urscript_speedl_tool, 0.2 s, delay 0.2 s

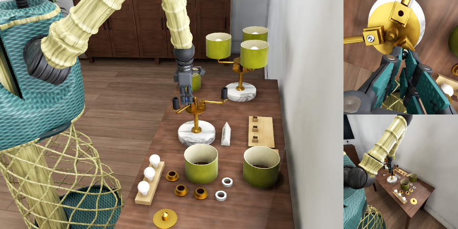R 14 716 1249, 0 100 0, -10 0 -99, 9. Base. Camera 937, -4 53 84, 100 7 0

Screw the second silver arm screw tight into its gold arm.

speedl(in_tool([0.002, -0.031, 0.000, -0.01, 0.02, 1.57]), a=5)
rq_move(255)
set_base([0.000, 0.000, 0.00])
